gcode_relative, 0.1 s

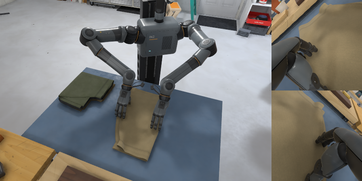R 507 -323 816, 2 -1 -100, 84 -54 2, 96, tips 17 -15 120, 29 102 124, 6 107 125, -18 107 121. L 620 -154 818, 3 -1 -100, -84 54 -3, 96, tips 17 9 122, 29 -106 123, 6 -107 125, -18 -107 121. Base. Camera 1241 -412 1701, -70 15 -70, 20 98 0

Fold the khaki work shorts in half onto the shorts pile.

T1 G91 G1 X0.3 Y-0.1 Z-0.5 A0.0 B0.0 C0.0 S80.5
T1 M100 (thumb) -0.1 6.1 0.7
T1 M100 (index) -0.1 -3.7 -0.7
T1 M100 (middle) 0.0 -5.2 0.0
T1 M100 (ring) 0.5 -4.9 0.0
T2 G91 G1 X0.0 Y0.0 Z0.0 A0.0 B0.0 C0.0 S76.6
T2 M100 (thumb) -0.5 -5.1 -0.3
T2 M100 (index) -0.5 4.6 0.0
T2 M100 (middle) 0.0 5.1 0.0
T2 M100 (ring) 0.5 4.9 0.0
